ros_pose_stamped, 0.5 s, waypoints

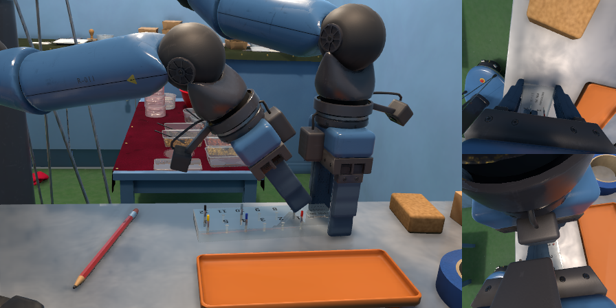R 618 -5 36, 45 43 -79, 69 -72 0, 2. L 655 19 15, 0 0 -100, 69 -72 0, 60. Camera 835 -508 276, -51 80 -32, 83 55 4
right_pose: {position: {x: 0.6176, y: -0.0048, z: 0.0362}, orientation: {x: -0.877, y: -0.352, z: -0.304, w: 0.121}}
right_gripper: {position: 0.0019}
left_pose: {position: {x: 0.6554, y: 0.0188, z: 0.0152}, orientation: {x: 0.928, y: 0.372, z: -0.001, w: 0.001}}
left_gripper: {position: 0.0598}

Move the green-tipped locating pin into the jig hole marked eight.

right_pose: {position: {x: 0.6178, y: -0.0048, z: 0.0459}, orientation: {x: -0.877, y: -0.352, z: -0.304, w: 0.121}}
right_gripper: {position: 0.0000}
left_pose: {position: {x: 0.6550, y: 0.0189, z: 0.0119}, orientation: {x: 0.928, y: 0.372, z: -0.001, w: 0.001}}
left_gripper: {position: 0.0498}
